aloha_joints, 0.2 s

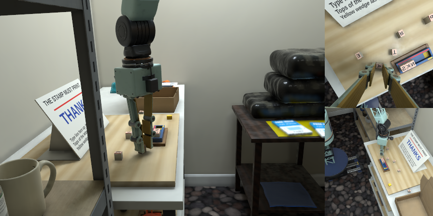R joints 47 49 107 0 25 -12, 546 -552 54, 0 0 -100, -57 -82 0, 26. Torso joints 198. Base. Camera 400 250 400, 10 -96 -28, -100 -9 -5
[0.819, 0.851, 1.860, 0.000, 0.431, -0.210, 0.15, 0.198, 0.000, 0.000, 0.000]

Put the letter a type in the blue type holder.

[0.819, 0.850, 1.860, -0.001, 0.431, -0.210, 0.00, 0.198, 0.000, 0.000, 0.000]
